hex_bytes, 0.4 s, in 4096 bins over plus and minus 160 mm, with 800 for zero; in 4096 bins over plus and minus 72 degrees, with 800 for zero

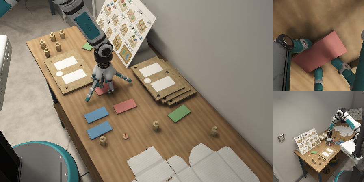R -113 970 823, -1 100 0, -54 0 84, 55, tips 0 -35 146, 112 -36 130, 21 29 146, -21 29 146, -112 -36 130. Base. Camera 984, 3 77 64, 100 -4 0

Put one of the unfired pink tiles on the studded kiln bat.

83A8A46D2800800800C4480083B7EB7A182184F7DD7C77EE81D7D67EC85F82284F800800800
